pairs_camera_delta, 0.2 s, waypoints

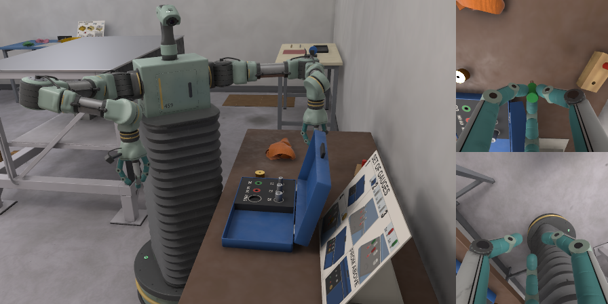R -305 96 1305, 4 92 40, -39 -36 85, 35, tips 0 -26 146, 23 13 147, -22 13 147. L 335 -30 1518, 6 91 41, 91 -21 36, 13, tips 0 16 146, 13 -7 145, -12 -7 145. Base. Camera 735, -4 -91 -40

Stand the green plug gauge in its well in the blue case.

R: position x=+0 y=+0 z=+0 grip=-1 thumb thumb_x=+0 thumb_y=+0 thumb_z=+0 index index_x=+0 index_y=+0 index_z=+0 middle middle_x=+0 middle_y=+0 middle_z=+0 | L: position x=-66 y=-2 z=+13 rotation rx=+0.2 ry=-0.2 rz=+0.6 grip=-13 thumb thumb_x=+0 thumb_y=-7 thumb_z=-3 index index_x=-9 index_y=+5 index_z=-5 middle middle_x=+8 middle_y=+5 middle_z=-5 | base forward=+0 left=+0 turn_left=+0.0
